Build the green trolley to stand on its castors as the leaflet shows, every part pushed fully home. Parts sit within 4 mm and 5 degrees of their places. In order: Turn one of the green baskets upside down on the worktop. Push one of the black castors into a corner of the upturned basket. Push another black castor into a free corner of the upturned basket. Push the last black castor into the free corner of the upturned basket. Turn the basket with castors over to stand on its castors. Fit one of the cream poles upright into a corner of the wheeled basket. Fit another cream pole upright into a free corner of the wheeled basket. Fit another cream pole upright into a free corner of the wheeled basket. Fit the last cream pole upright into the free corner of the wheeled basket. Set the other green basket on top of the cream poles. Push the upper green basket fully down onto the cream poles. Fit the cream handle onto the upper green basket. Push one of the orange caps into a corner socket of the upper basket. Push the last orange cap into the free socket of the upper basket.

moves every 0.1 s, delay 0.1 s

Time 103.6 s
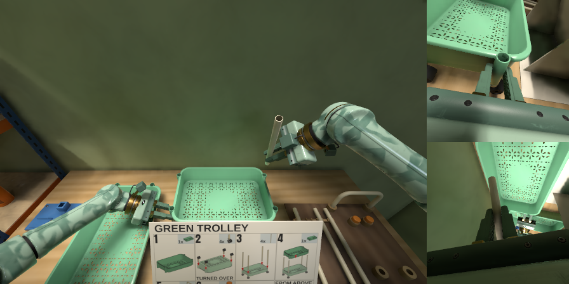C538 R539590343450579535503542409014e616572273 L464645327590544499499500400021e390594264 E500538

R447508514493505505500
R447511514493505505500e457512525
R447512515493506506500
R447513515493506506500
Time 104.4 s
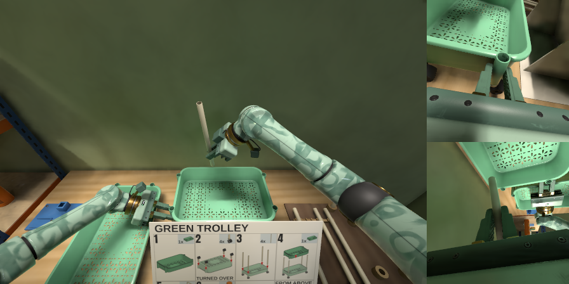C538 R490600357442577525482518403014e573579296 L464645326590544500499500400021e390594264 E500538

R448515515493506505500
R451521514493506505500
R456527513494506505500
R465528511495505504500
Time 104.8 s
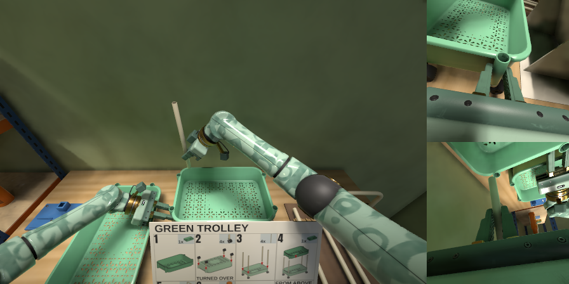C538 R471607362439576521474506404014e556577298 L464645326590544500499500400021e390594264 E500538

R475525508496504503500
R488515504 L500500500
R497507502
hold
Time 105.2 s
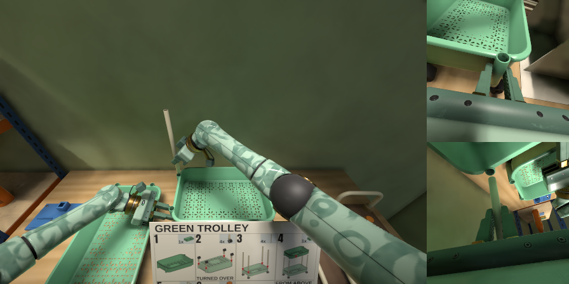C538 R462615365437575520470500405014e541575297 L464645327590544499499500400021e390594264 E500538

hold
R501500500
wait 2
R501499500
hold
R501500500
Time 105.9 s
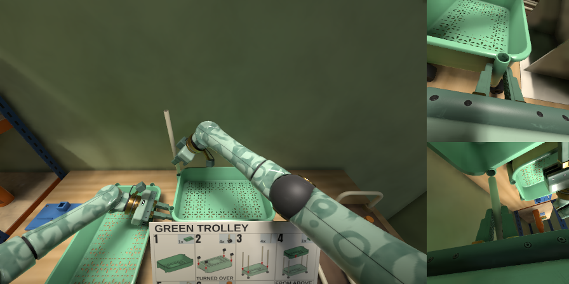C538 R462615365437575520470501405014e541575297 L464645327590544500499500400021e390594264 E500538

hold
hold
R499505500
R497510499
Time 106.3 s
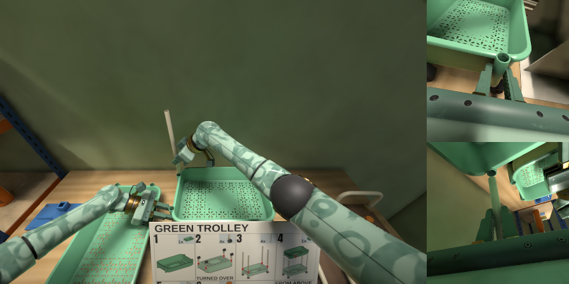C538 R462616365437575520470501405014e541575297 L464645327590544500499500400021e390594264 E500538

R497510499
R499507500
R500506500
R500505500
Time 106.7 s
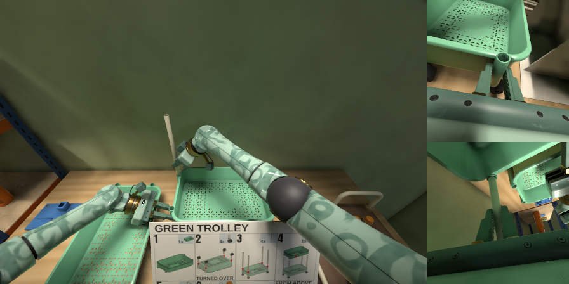C538 R462620365437575520470500405014e539576296 L464645327590544500499500400021e390594264 E500538

R500503500
hold
hold
R501507500
R501514500
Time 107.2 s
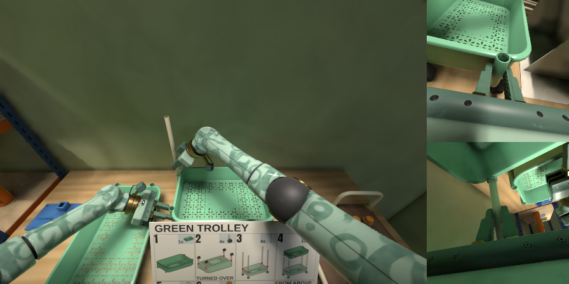C538 R461621365437575520470500405014e538576296 L464645327590544500499500400021e390594264 E500538

R500515499
R500515500
R500515500
R499515500 L500500500
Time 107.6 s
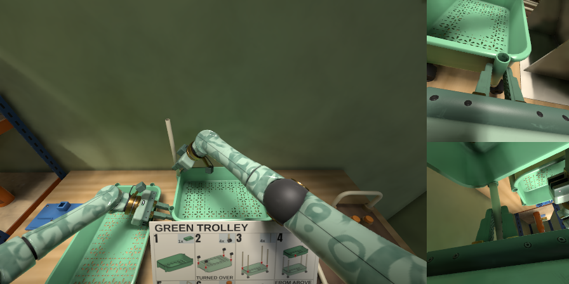C538 R461624366436574520470500405014e537576295 L464645327590544500500500400021e390594264 E500538

R499515500
R499515500
hold
hold
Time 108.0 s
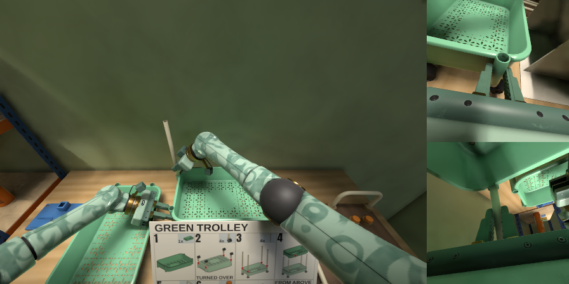C538 R460626366436574521470500405014e535575295 L464645327590544500500500400021e390594264 E500538

hold
R501510500
hold
hold
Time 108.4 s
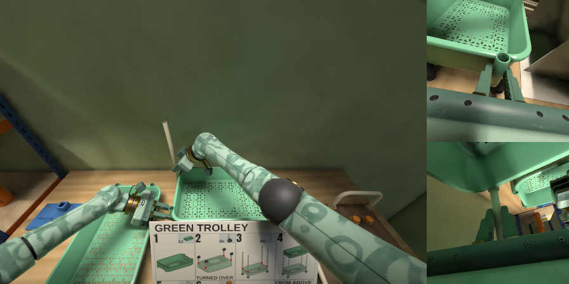C538 R460627366436574520470500405014e534575295 L464645327590544500500500400021e390594264 E500538

hold
R503503499
R505498499500500498526
R505497499
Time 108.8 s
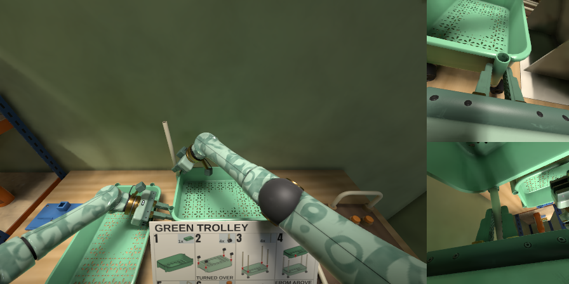C538 R460627366436574521470500405014e535576295 L464645327590544500500500400021e390594264 E500538

hold
hold
hold
hold
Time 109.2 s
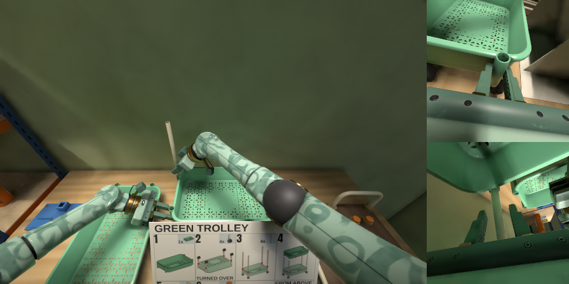C538 R462626365437575520470501405040e537577295 L464645327590544500499501400021e390594264 E500538

hold
Re501495502
Re504491505
R500500500e506490507
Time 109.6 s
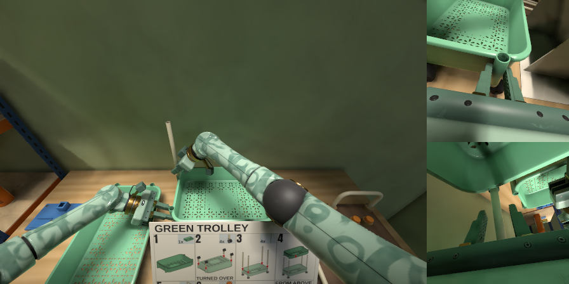C538 R462626365437575520470501405040e538575296 L464645327590544500499501400021e390594264 E500538

Re506490507
Re505489506
Re503488505
Re502488505
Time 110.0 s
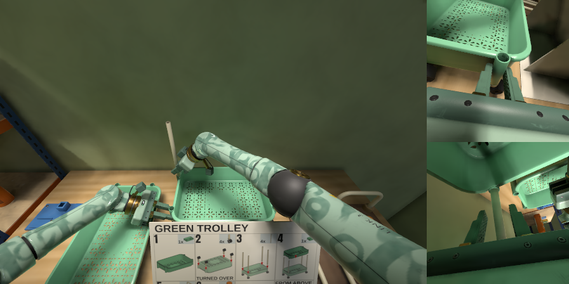C538 R461626365437575521470501405040e539571298 L464645327590544500499501400021e390594264 E500538

Re501488505
Re500488504
Re499488504
R500499499e498488503
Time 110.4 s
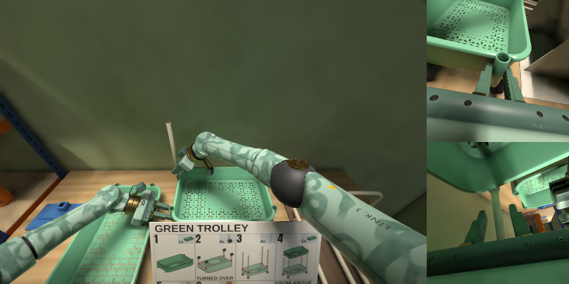C538 R462627366437575521470501405040e540565300 L464645327590544500499501400021e390594264 E500538

Re498491502
hold
hold
hold
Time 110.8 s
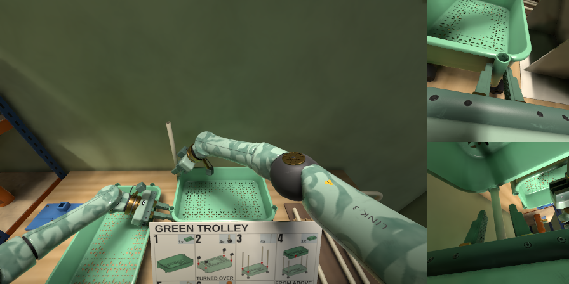C538 R462626366437575521470501405040e539563301 L464645327590544500499501400021e390594264 E500538

R513496496
R527491492500500500492
R540488489501499500500e554473513
R545486487502498499500e554470508
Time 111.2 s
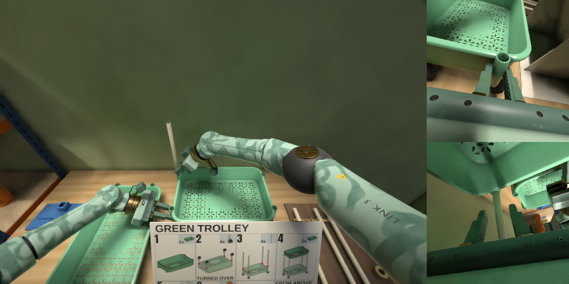C538 R469624363437575521470501405032e554556304 L464645327590544500499501400021e390594264 E500538

R550482488506496496500e554466503
R555477490510493494500e554463497
R559473491513491492500e551460492
R560471491514490490500e549460486
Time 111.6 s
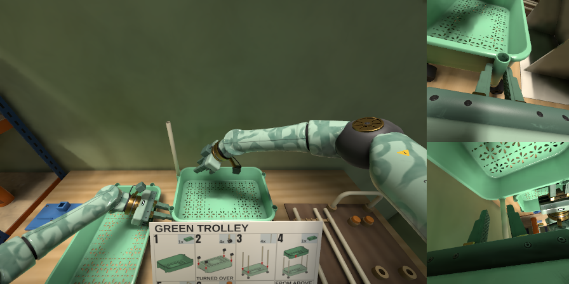C538 R488617359440576524475511404032e572544305 L464645327590544500499501400021e390594264 E500538

R560472490515489489500e548464481
R559473489515488489500e549474476
R559476487514488488500e551485472
R559480485514488487500e552495468
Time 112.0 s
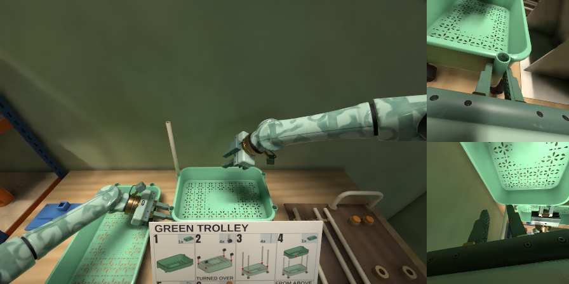C538 R513606355447578533493535406032e593529297 L464645327590544500499501400021e390594264 E500538

R559486483515488487500e551502464
R559493481515489487500e551510459
R559502478514489486500e547515456
R559511475514488485500
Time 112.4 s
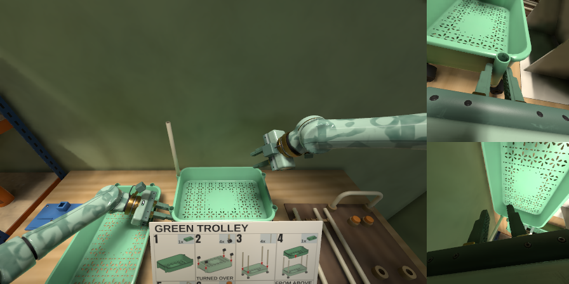C538 R538600347455579542516553417032e614530281 L464645327590544500499500400021e390594264 E500538

R559522472514487484500e537525449
R559530470514487483500e532527448
R558538468513487482500e526530445
R556543467513487482500
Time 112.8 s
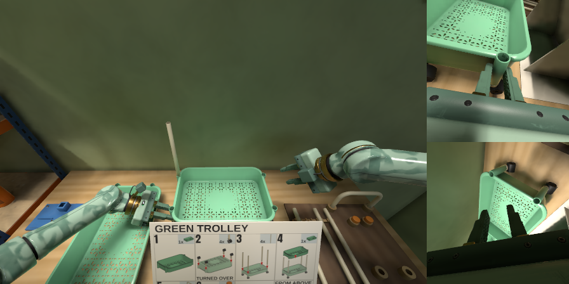C538 R563608335465579551543561434032e630539260 L464645327590544500499501400021e390594264 E500538

R556545467513487481500
R554545468513487479500
R548544472512486476500
R540543477512485474500
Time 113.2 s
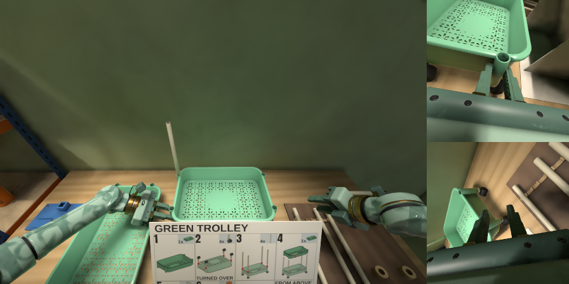C538 R587627321477577560571555457032e637548239 L464645327590544500499500400021e390594264 E500538

R529539484511485474500
R520533490510486474500e497513508
R513526495509487476500
R510522496508489479500
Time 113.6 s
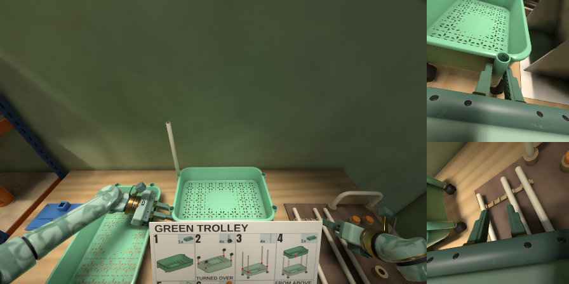C538 R601644314491573568595527482032e637552237 L464645327590544500499500400021e390594264 E500538

R507516498507491483500
R505512497505494487500
R503507498503497492500
R501502500501499497500
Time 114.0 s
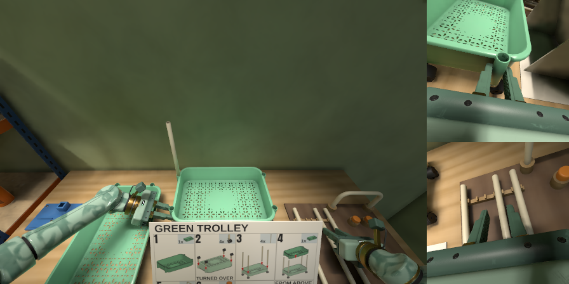C538 R604652312500567574600503497032e635557242 L464645327590544500499500400021e390594264 E500538

hold
hold
R502509510
R502518519
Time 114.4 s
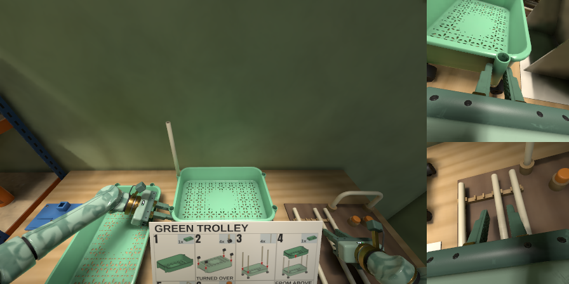C538 R604652312501567575600500498032e635557242 L464645327590544500499500400021e390594264 E500538

R501519521
R500515516499500500500
R500508508
hold
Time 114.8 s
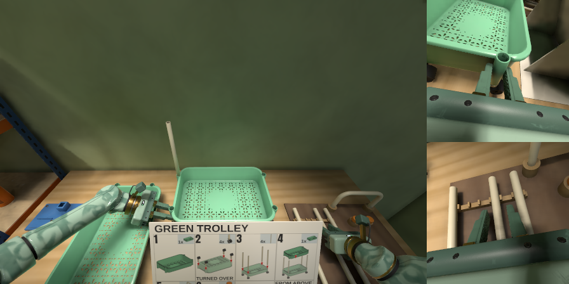C538 R605660320501567574600500499032e632563250 L464645327590544500499500400021e390594264 E500538

hold
hold
hold
R500500500500500500468
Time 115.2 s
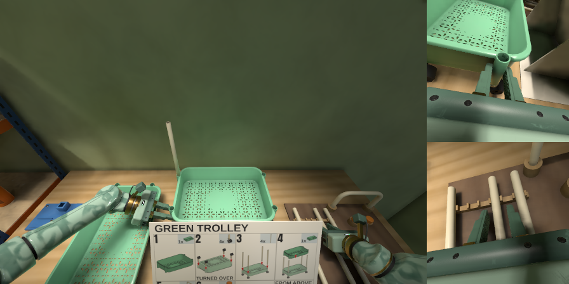C538 R605660321501567574600500499032e632563250 L464645327590544500499500400021e390594264 E500538

hold
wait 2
R500499500
hold
hold
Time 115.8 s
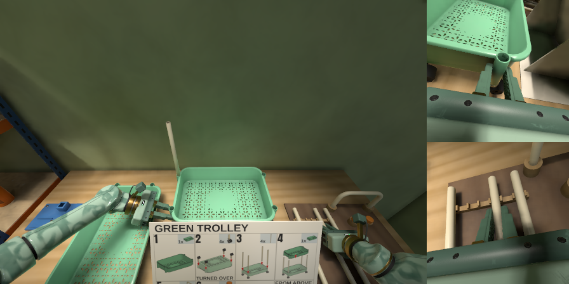C538 R605660321501567574600500499014e632563250 L464645327590544500499500400021e390594264 E500538

hold
R500486499497501503500
R500470499494502507500
R499460499492503510500
R497457499491503511500
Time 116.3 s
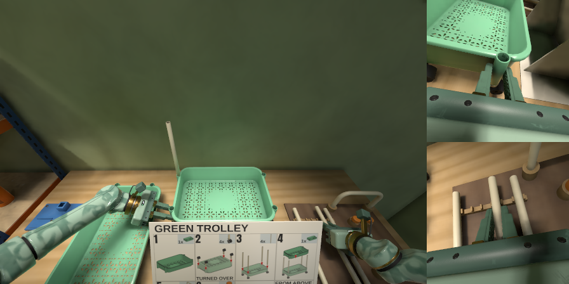C538 R605654321499570571600505497014e634558247 L464645327590544500499500400021e390594264 E500538

R492459499490504511500
R485465499488505512500
R481470499486506512500
R473472499481508514500
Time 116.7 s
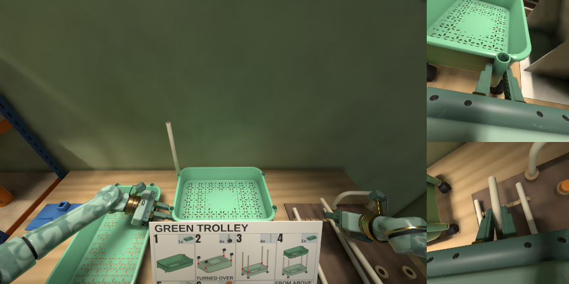C538 R601636320490581558597522486014e637548238 L464645327590544500499500400021e390594264 E500538

R464472498476510516500
R458472498474510517500
R456472498474510517500
R455472498473510517500
